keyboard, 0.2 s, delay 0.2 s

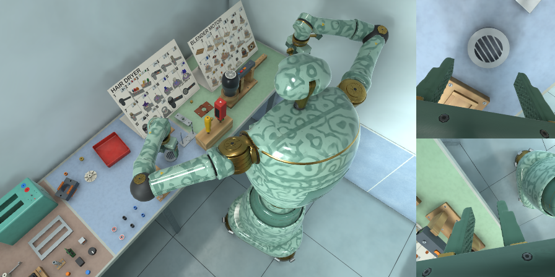R 356 982 970, 0 100 0, 48 0 -88, 30. L -230 1162 609, 0 100 -1, 95 -1 -31, 79. Base. Camera 2029, -3 86 50, 100 4 0

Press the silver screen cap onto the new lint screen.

-
